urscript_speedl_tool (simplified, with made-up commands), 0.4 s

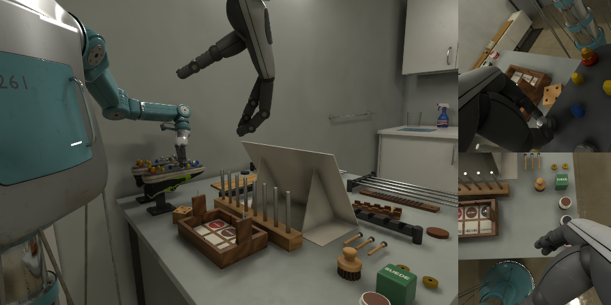R -20 -8 393, -68 66 32, 71 69 10, 96, tips 15 -12 123, 21 106 124, 4 106 125. L -203 230 1029, 0 100 0, -18 0 98, 7, tips 17 -31 124, 16 -61 126, 7 -45 62. Base. Camera 416, -1 18 98, 100 4 0

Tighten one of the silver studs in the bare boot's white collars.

right: speedl(in_tool([0.000, 0.000, 0.000, 0.00, 0.00, 0.00]), a=5)
right: rq_move(0)
right: set_thumb([0.000, 0.000, 0.000])
right: set_index([0.000, 0.000, 0.000])
right: set_middle([0.000, 0.000, 0.000])
left: speedl(in_tool([0.000, 0.000, 0.000, 0.00, 0.00, 0.00]), a=5)
left: rq_move(226)
left: set_thumb([0.001, 0.007, 0.000])
left: set_index([0.000, -0.009, -0.002])
left: set_middle([0.000, 0.000, 0.000])
set_base([0.000, 0.000, 0.000])
